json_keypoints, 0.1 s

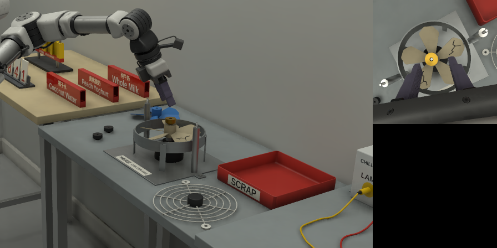R 666 -313 181, 33 -25 -91, -58 -81 1, 46. Camera -665 -1216 667, 80 50 -33, 55 -84 5
{"arm": {"points": [625.8, -283.3, 289.6, 685.1, -286.5, 180.2, 646.5, -340.3, 180.9]}}

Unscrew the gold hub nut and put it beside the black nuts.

{"arm": {"points": [631.5, -276.8, 291.6, 690.9, -279.2, 182.2, 652.9, -333.4, 182.8]}}
